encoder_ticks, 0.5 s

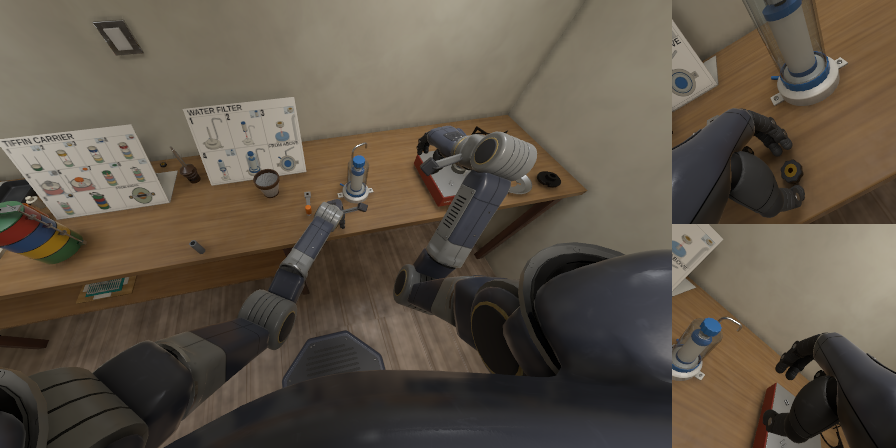R joints 10 28 21 117 14 -91 -29, 505 -349 333, 33 -11 -94, 95 3 32, 44, tips 15 17 124, 24 76 126, 7 77 126, -10 40 66, -21 39 60. L joints -40 37 8 41 -20 -40 44, 565 -135 24, -1 -23 -97, -100 5 0, 44, tips 15 -18 125, 24 -76 126, 6 -76 125, -10 -40 66, -21 -39 60. Torso joints 678. Base. Camera 102 -16 745, 52 -11 -84, -21 -98 0
2167,2368,2285,3376,2206,1008,1714,44,15,17,124,24,76,126,7,77,126,-10,40,66,-21,39,60,1594,2474,2138,2509,1826,1588,2550,44,15,-18,125,24,-76,126,6,-76,125,-10,-40,66,-21,-39,60,678,0,0,2048

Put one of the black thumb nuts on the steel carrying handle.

2167,2368,2285,3376,2206,1008,1714,44,15,17,124,24,76,126,6,77,125,-10,40,66,-21,39,60,1599,2482,2136,2478,1824,1611,2550,7,15,-34,125,24,-62,126,6,-60,125,-10,-40,66,-22,-39,60,677,0,0,2048
